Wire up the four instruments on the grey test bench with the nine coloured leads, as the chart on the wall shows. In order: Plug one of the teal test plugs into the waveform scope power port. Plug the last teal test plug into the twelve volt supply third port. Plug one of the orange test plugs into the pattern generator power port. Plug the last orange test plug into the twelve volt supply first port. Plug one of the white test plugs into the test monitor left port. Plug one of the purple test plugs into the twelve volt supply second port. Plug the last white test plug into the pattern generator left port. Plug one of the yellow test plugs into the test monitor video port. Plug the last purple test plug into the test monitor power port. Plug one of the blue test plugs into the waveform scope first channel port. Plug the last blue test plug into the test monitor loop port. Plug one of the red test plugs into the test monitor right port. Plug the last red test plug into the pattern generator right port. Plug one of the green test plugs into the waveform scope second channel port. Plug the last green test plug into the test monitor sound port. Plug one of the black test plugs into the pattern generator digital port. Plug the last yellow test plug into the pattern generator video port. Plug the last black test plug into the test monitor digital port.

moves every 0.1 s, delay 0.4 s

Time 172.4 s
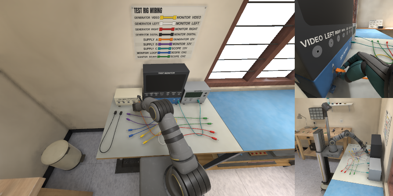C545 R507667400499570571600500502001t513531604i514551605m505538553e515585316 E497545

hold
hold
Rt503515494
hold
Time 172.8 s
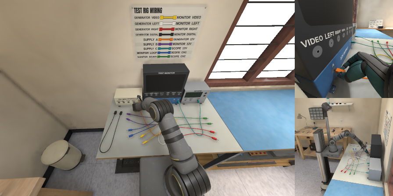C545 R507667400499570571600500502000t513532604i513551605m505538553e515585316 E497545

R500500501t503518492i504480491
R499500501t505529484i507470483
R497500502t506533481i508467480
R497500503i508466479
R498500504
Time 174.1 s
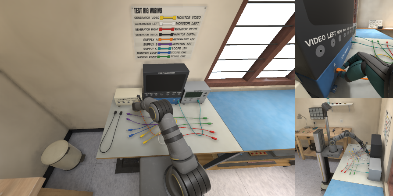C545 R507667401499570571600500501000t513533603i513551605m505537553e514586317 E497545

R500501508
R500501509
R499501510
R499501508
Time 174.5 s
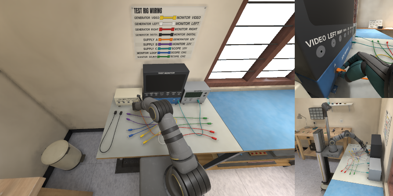C545 R507667402499570571600500501000t512533603i513551605m505537553e514586317 E497545

hold
hold
R500501503
R501501501
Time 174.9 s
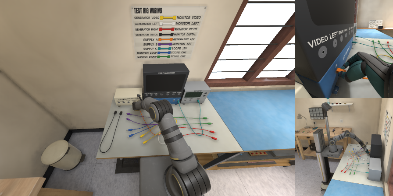C545 R507667403499570571600500501000t512533603i513551605m505537553e514587317 E497545

R501502499
R502501497
hold
hold
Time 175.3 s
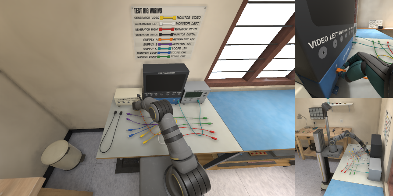C545 R507667402499570571600500501000t512533603i513551605m505537553e514587317 E497545

hold
R501500500t504525487i506473486
R501500501t501509497i502490497
Rt500499500i500501500
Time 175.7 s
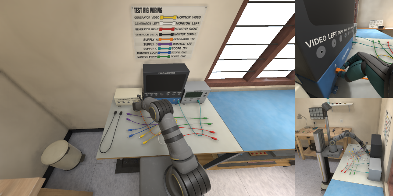C545 R507667401499570572600500502000t513532604i513550605m505537553e515586316 E497545

Rt500499500i500501500
Rt500499500i499501500
R501498499t500498500i500502500
R501487490t500493500i500506500m500500501
R504476480501499500500t500486500i500511500m500499504
R513469470501498500500t500489500i500508500
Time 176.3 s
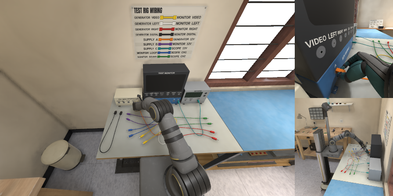C545 R507668402499570571600500502002t513530604i513552605m505537553e515586316 E497545

R525469464501496500500i500503500m500500505
R538476461501494500500m500500505
R547487459500492500500m500500505
R549498460500492500500
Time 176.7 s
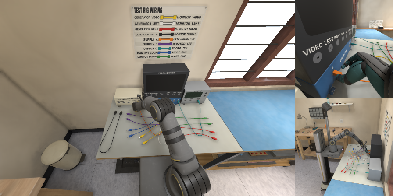C545 R508661396498569572600500503017t513519604i513562605m505537556e516578312 E497545

R545507464500493500500
R535515474500494500500
R524520486500496500500
R513522498
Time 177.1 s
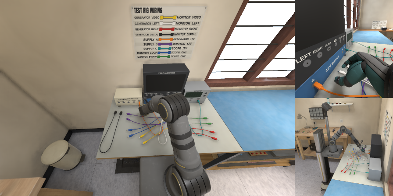C545 R522655382492568573599500512019t513517604i513561605m505536562e524564302 E497545

R505520506
R501513506
R500506504
hold
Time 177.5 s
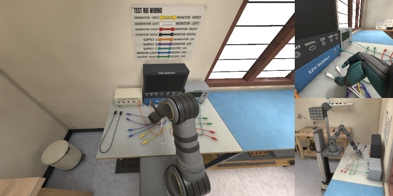C545 R532661376487568572599500517019t513517604i513561605m505536562e526563301 E497545

hold
hold
R501505513500503500500t500501500
R501510527500506500500t500508499i500492499m500500499
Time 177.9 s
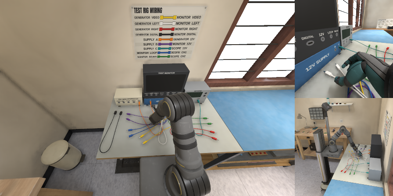C545 R532664378487568572599500517019t513517604i513561605m505536562e526565304 E497545

R501515537500509500500t500501500i500498500m500500501
R501518537500509500500t500506499i500494499m500501500
R501518528500507500500t500499501i500502501m500500501
R501517519
R501515509501502500500
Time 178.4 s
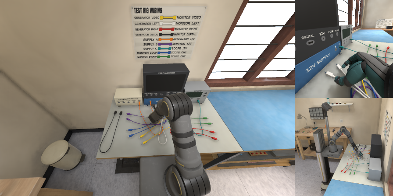C545 R532667383491568573599500513014t513520604i513558605m505536562e525570309 E497545

R501514504t500499500
R501512501
R500509500
hold
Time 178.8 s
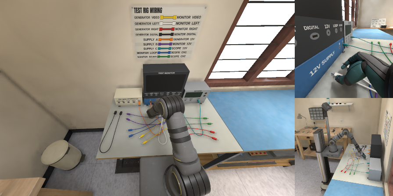C545 R532673392496568573600500505015t513520604i513559606m505536563e523579315 E497545

hold
R501500500
R501500500
hold
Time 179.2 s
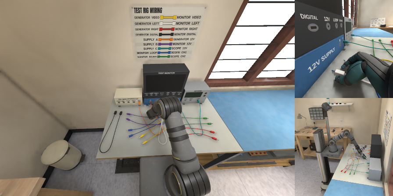C545 R532677393497568574600500505015t513520604i513559606m505536563e522581316 E497545

Rt500503500i500496499
Rt500505500i500493499
Ri500494500
Rt500504500i500496500
Rt499504500i500496500
Rt499504500i500495500
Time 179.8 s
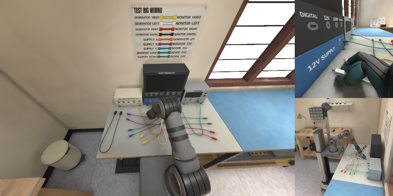C545 R532677393497568574600500505012t513522604i513556605m505536563e522581316 E497545

Rt499504500i500495500
Rt500505500i501495500
Rt500504499i501496499
Rt501511496i502490496m500500498
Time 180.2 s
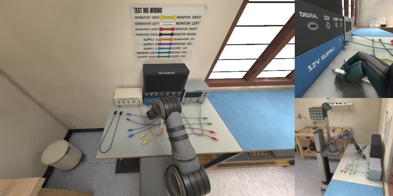C545 R532677393497568574600500505004t513526605i513550605m505536563e522581316 E497545

Rt501516494i503484493m500500497
Rt500510497i501490496
Rt500507498i500493497m500500497
Rm500500497
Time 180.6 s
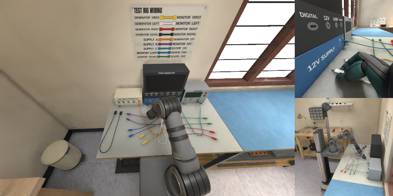C545 R532677393497568574600500505002t513528605i514548606m505536562e522581316 E497545

R500498499i501492497
R500486491t501507498m500500497
R499471484
R492455483499501501500
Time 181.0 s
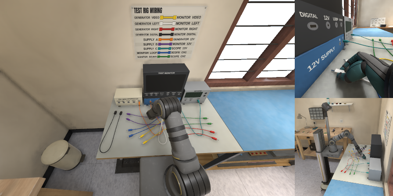C545 R532677393497568574600500505001t513528604i513548605m505537558e522581316 E497545

R482446487t501508497i501491497m500500498
R469446491499501500500t501510496i502489496m500500498
R459449493499501500500t501512496i502488495
R454455494498502500500t502514495i503486494m500501498
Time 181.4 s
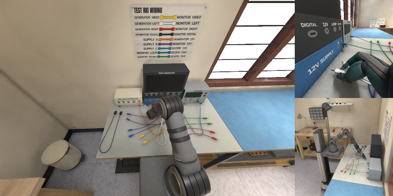C545 R532669389497568574600500504002t513528604i513548605m505537556e523574312 E497545

R455461497t502516495i503484494
R467474508t502518494i503483493
R480488519499501500500t502514495i501485494
R492499526t501508497i500491496
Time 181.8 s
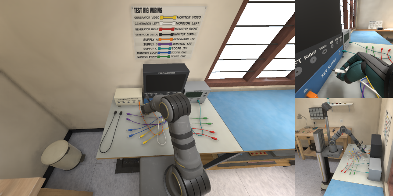C545 R519651386498569573600500503001t513528604i514548605m505537554e523565303 E497545

R497504524t501508498i501492497
R500504516t502510497i502490496
R501502508t501509497i501492497
Rt501508498i501493498
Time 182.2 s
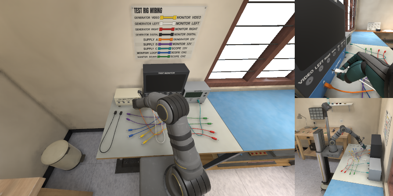C545 R510645390499570571600500501002t513528604i513548605m505538552e520567304 E497545

hold
hold
Rt501507498
hold
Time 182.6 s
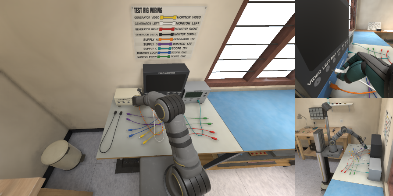C545 R510646395499570572600500501002t513528604i513548605m505538552e520569306 E497545

hold
R501500504499500500500
R501500507497500500500
R501500509
R500499508
R500499508
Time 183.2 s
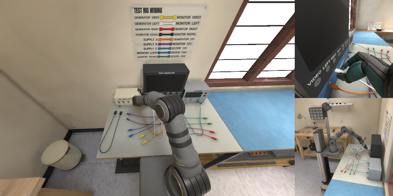C545 R510646395499570571600500501002t513528604i513549605m505538552e520570307 E497545

R500500508
R500500506
hold
Rt502509497i502490496
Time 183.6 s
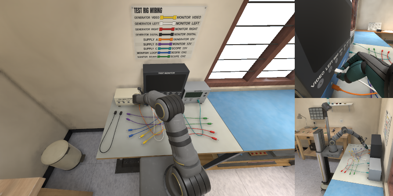C545 R510646398499572570600500501002t513528604i513549605m505538552e520571308 E497545

Rt502511496i502488495
Rt503513496i503486495
Rt503518493i503482492
R500500502500499500500t505529486i506472484m500500501
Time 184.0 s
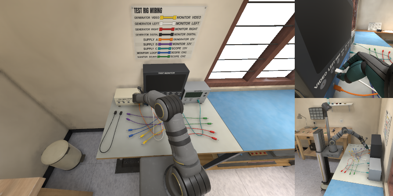C545 R509646399499572570600500501002t513529604i513548605m505538552e520572309 E497545

R499500503t505534480i505466477
R498501504i505466476
R499501505t506534480i507465477
R499500506m500500499
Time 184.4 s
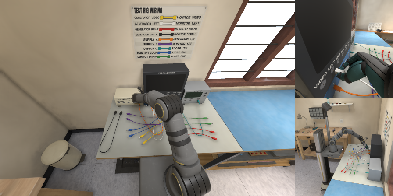C545 R509646399499572570600500501000t513530604i516548605m505538553e520572309 E497545

R499500507
R499500506
R500501506
R500501507
